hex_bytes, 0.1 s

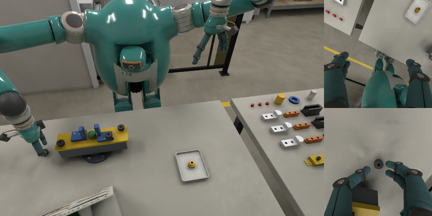R -437 655 439, -2 100 4, -54 -4 84, 34, tips 0 -26 145, 12 25 147, -12 25 147. L 188 396 689, 0 100 -1, -81 -1 -59, 126, tips 0 75 145, 12 -74 147, -12 -74 147. Base. Camera 1548, 1 70 71, 100 -2 0

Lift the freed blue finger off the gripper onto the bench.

7AE7ED6CE80880681D9AF800800800800800800800800800800800800800800800000800800800800800800800800800800800800
